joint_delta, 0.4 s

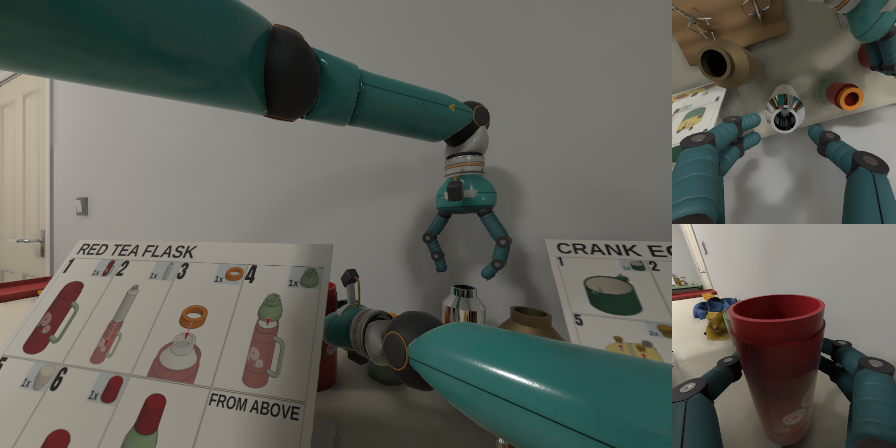R joints 75 -4 -72 53 73 -2 78, 480 366 117, 31 93 -20, 95 -31 1, 70, tips 0 -47 145, 12 40 146, -12 40 146. L joints 110 38 -98 51 -64 86 122, 600 145 222, -1 0 -100, 0 100 0, 52, tips 0 36 146, 12 -33 146, -12 -34 147. Torso joints 483. Base. Head 41 0. Camera 176 59 292, 75 66 0, 66 -75 0

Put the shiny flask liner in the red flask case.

R500500499499500499500485t500531496i500476495m500475494 L475504495521489468506484t500486497i500509499m500510498 B500500500 E500500
